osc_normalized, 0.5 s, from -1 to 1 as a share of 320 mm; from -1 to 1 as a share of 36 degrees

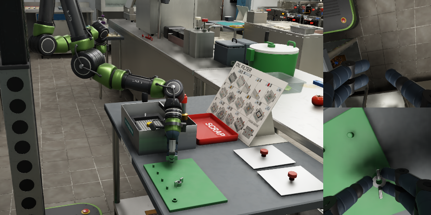R 409 -525 39, 0 0 -100, 34 94 0, 10, tips 0 -14 145, 12 14 147, -12 13 147. L 313 412 155, 0 0 -100, 26 97 0, 22, tips 0 20 146, 12 -19 146, -12 -19 146. Base. Camera -6 -1649 650, 30 90 -33, 95 -31 2

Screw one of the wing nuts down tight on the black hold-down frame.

[-0.010, 0.130, 0.359, 0.015, -0.001, 0.218, 1.00, 0.000, 0.009, -0.006, 0.000, -0.010, -0.004, 0.000, -0.009, -0.003, -0.001, 0.000, 0.000, 0.000, 0.000, 0.000, 0.64, 0.000, 0.000, 0.000, 0.000, 0.000, 0.000, 0.000, 0.000, 0.000, 0.000, 0.000, 0.000]
